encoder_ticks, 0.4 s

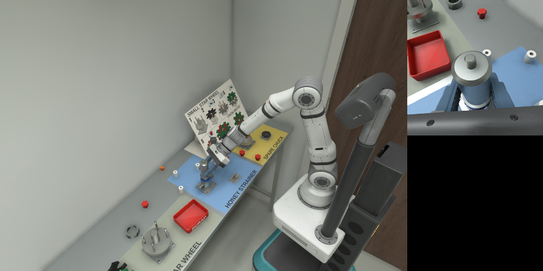R joints -26 14 128 93 36 52, 455 342 965, 21 76 -62, 96 -26 0, 39. Torso joints 420. Base. Camera -219 884 1912, 59 -49 -65, -67 -74 -6
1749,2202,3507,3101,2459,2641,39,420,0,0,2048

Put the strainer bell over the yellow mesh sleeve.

1749,2219,3513,3134,2461,2600,29,420,0,0,2048
